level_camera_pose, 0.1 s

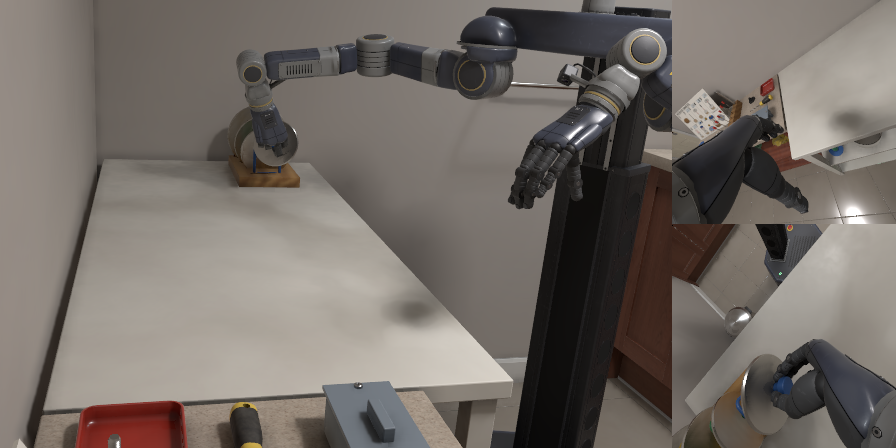R -128 351 1840, -4 54 84, 46 76 -47, 16, tips 15 26 124, 24 53 125, 5 62 125, -10 43 56, -22 42 51. L 333 250 1046, 0 100 0, 89 0 45, 96, tips 15 12 123, 21 -106 124, 4 -106 125, -13 -107 122, -28 -104 102. Base. Camera 487, 2 29 96, 100 -7 0
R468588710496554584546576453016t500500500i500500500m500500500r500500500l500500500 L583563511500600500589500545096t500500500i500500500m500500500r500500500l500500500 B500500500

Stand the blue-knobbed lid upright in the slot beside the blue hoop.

R471588714490546588561573469002t499517495i499496499m500487494
